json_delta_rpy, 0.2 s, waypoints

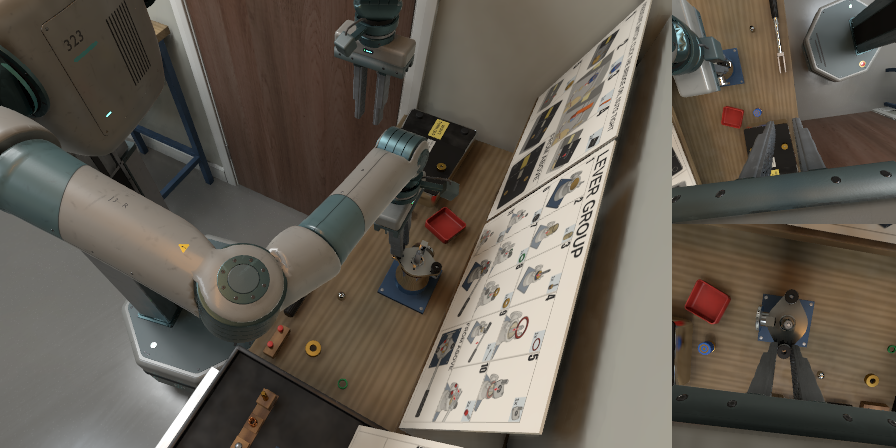R 653 -10 131, 12 -2 -99, -20 -98 0, 21. L 535 148 317, 0 0 -100, -98 21 0, 28. Base. Camera 661 -497 903, -16 54 -83, 96 29 0

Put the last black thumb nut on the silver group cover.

{"right": {"position": {"x": 0.2, "y": 0.4, "z": -8.1}, "rotation": {"roll": 0.1, "pitch": 0.0, "yaw": 0.0}, "grip": 0.09}, "left": {"position": {"x": 0.0, "y": -0.2, "z": 0.0}}}
